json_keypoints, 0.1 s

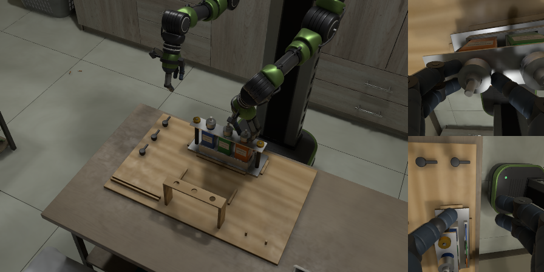R 553 -244 243, -17 -2 -98, -98 -12 17, 42, tips 0 -30 146, 12 30 146, -12 29 147. L 602 66 166, 4 17 -99, -25 -95 -17, 31, tips 0 25 145, 12 -24 147, -12 -23 146. Base. Camera 1619 421 1298, -61 -31 -73, -46 89 1
{"right": {"points": [573.4, -240.7, 361.6, 583.2, -239.9, 237.9, 522.1, -247.2, 248.8], "thumb": [0.0, -30.2, 145.7], "index": [11.5, 29.6, 146.4], "middle": [-11.5, 29.3, 146.5]}, "left": {"points": [596.6, 46.1, 284.3, 595.4, 41.7, 161.7, 607.9, 90.3, 170.4], "thumb": [0.0, 24.7, 145.0], "index": [11.5, -23.8, 146.7], "middle": [-11.5, -23.0, 146.4]}, "base": [0.0, 0.0, 0.000]}

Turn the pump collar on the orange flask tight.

{"right": {"points": [573.5, -240.8, 361.4, 583.6, -239.9, 237.8, 522.0, -247.3, 248.8], "thumb": [0.0, -30.1, 145.7], "index": [11.5, 29.7, 146.4], "middle": [-11.5, 29.8, 146.4]}, "left": {"points": [589.7, 48.3, 284.3, 592.1, 51.6, 163.0, 610.8, 81.0, 169.4], "thumb": [0.0, 19.7, 144.0], "index": [11.5, -17.8, 145.7], "middle": [-11.5, -19.0, 145.4]}}
